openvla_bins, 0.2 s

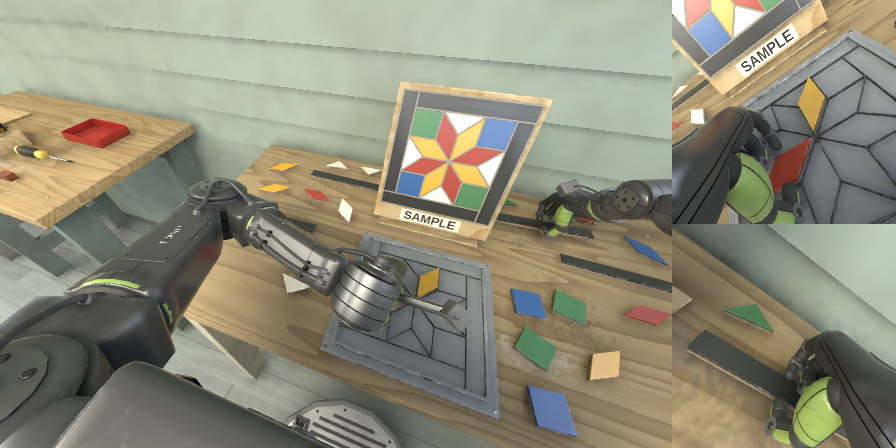R 511 7 635, -11 65 75, 28 -71 65, 12, tips 18 27 107, 18 65 108, 7 43 68, -10 40 61, -21 40 55. L 106 147 488, 11 70 71, -36 69 -63, 24, tips 16 -19 107, 17 -72 108, 6 -44 65, -10 -42 58, -22 -41 52. Base. Camera 475, 0 -68 -73

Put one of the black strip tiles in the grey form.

128 122 120 128 128 128 0 128 128 128 128 128 128 128 128 127 128 128 127 128 128 128 117 113 133 128 122 122 55 129 126 128 128 128 129 128 128 128 128 128 127 128 128 127 128 128 128
